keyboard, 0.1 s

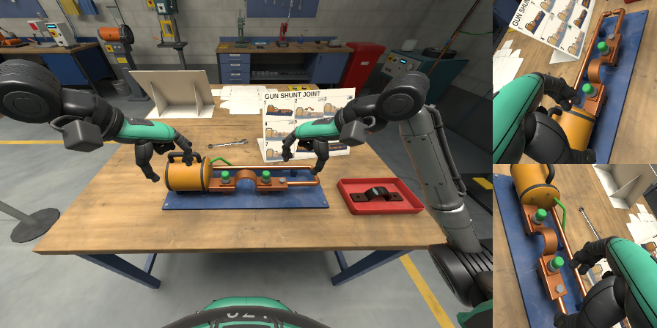R 138 290 299, 0 100 0, -71 0 71, 60, tips 15 9 124, 24 84 126, 6 84 125, -10 41 65, -22 39 59. L -171 270 261, 1 100 -1, -70 0 -72, 60, tips 15 -9 124, 24 -84 126, 6 -84 125, -10 -40 66, -21 -39 60. Base. Head 0 42. Camera 521, 0 70 71, 100 0 0

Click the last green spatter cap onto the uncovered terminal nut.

R> d6 r5 s7
